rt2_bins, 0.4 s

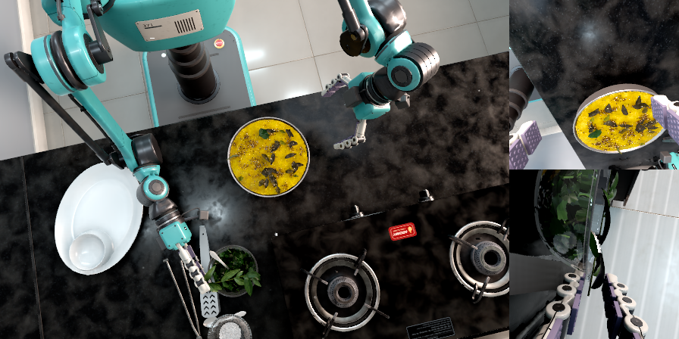R 814 -41 920, 95 29 -11, 12 -1 99, 21. L 513 338 1021, -1 -37 -93, 100 -3 0, 116. Camera 738 112 1863, -18 3 -98, 22 98 -1

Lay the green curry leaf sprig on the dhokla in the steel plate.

0 132 129 128 128 128 128 208 128 128 128 128 128 128 0
